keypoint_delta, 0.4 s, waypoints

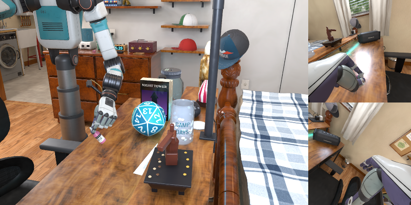R -597 45 794, 0 100 0, -25 0 -97, 93, tips 15 -10 122, 21 103 119, 4 105 123, -13 105 119, -28 101 98. L -228 430 874, -44 84 -32, -39 14 91, 0, tips 14 -37 122, 16 -59 122, 7 -33 73, -8 -29 66, -17 -31 59. Camera 515, 0 34 94, 100 0 0

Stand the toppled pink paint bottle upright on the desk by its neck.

R500500500 L517513539486473457494474462t502491497i501506498m500500500r500500498l501500501
